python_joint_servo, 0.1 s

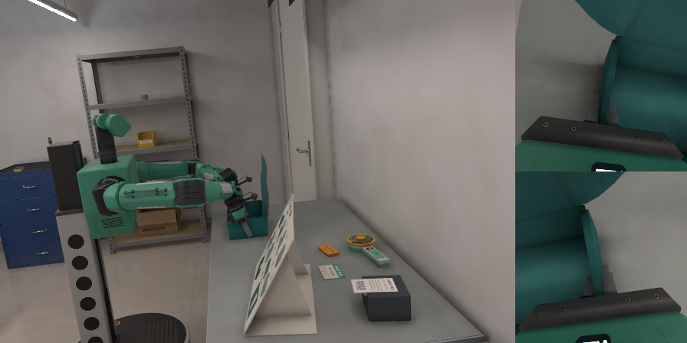R joints 99 43 -109 111 72 -71 80, 599 -201 22, 33 -5 -94, -14 -99 1, 9. L joints 80 28 -85 101 62 -83 65, 634 66 27, 37 -5 -93, -14 -99 0, 9. Torso joints 489. Base. Camera 347 -1884 647, 18 96 -21, 98 -20 -9
right.servo_j([1.723, 0.759, -1.905, 1.938, 1.251, -1.247, 1.393])
right.gripper.move(0.009)
left.servo_j([1.403, 0.490, -1.485, 1.755, 1.086, -1.447, 1.136])
left.gripper.move(0.009)
torso.move(0.489)
base.move(0.000, 0.000, 0.000)

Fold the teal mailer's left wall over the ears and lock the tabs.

right.servo_j([1.694, 0.755, -1.935, 1.948, 1.153, -1.222, 1.446])
right.gripper.move(0.008)
left.servo_j([1.380, 0.484, -1.504, 1.739, 1.058, -1.424, 1.137])
left.gripper.move(0.007)
torso.move(0.486)
